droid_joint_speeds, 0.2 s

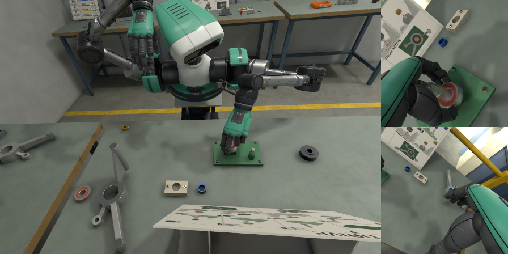R joints 164 40 -73 102 -71 113 -112, 381 -107 314, -1 1 -100, 100 0 -1, 96, tips 15 -12 123, 21 106 124, 4 106 125, -13 107 122, -28 104 102. L joints 118 62 -75 123 82 -76 37, 528 142 50, 1 0 -100, -90 43 -1, 43, tips 14 -17 124, 24 -75 126, 6 -75 126, -10 -43 56, -22 -42 50. Torso joints 86. Base. Camera 980 77 573, -72 -11 -69, -6 99 -9

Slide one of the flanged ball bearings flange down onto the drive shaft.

[0.00, 0.00, 0.00, 0.00, 0.00, 0.00, 0.00, 0.00, 0.000, 0.000, 0.000, 0.000, 0.000, 0.000, 0.000, 0.000, 0.000, 0.000, 0.000, 0.000, 0.000, 0.000, 0.000, 0.10, -0.05, 0.09, -0.08, 0.13, -0.13, -0.03, 0.52, -0.001, 0.013, 0.001, 0.000, -0.010, 0.001, 0.000, -0.011, 0.001, 0.000, 0.000, 0.000, 0.000, 0.000, 0.000, 0.000, 0.000, 0.000, 0.00]
